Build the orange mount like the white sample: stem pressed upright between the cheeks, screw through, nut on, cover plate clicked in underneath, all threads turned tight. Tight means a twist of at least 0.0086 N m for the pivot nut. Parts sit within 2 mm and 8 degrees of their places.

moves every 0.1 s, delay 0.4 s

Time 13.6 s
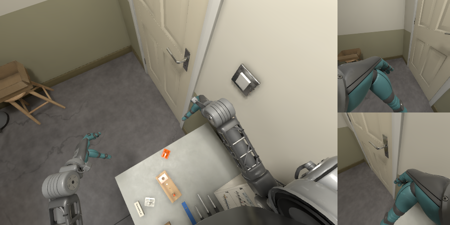C569 R524660318448585496542530586096t515488623i521606624m504606625r487607622e588643227 L429670278542587525555497417096t515512623i521394624m504394625r487393622e442641158

hold
B495500500
B482500500
B470500500
B466499500
B473499500
B488500501
B499501509
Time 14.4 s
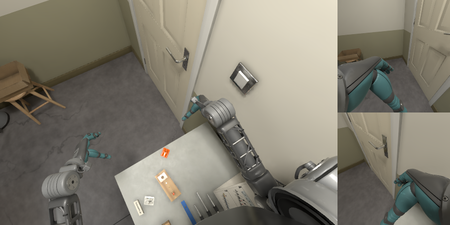C568 R522661316448585497543530586096t515488623i521606624m504606625r487607622e586644226 L427671276543587525555497416096t515512623i521394624m504394625r487393622e439643157

B503500523
B502499537
B500500549
B500501560
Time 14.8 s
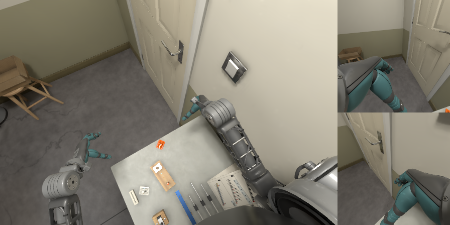C569 R524659318448585497543530585096t515488623i521606624m504606625r487607622e588642227 L429669278543587524555497416096t515512623i521394624m504394625r487393622e442640159

B500500568
B500500573
B499500575
B499500574
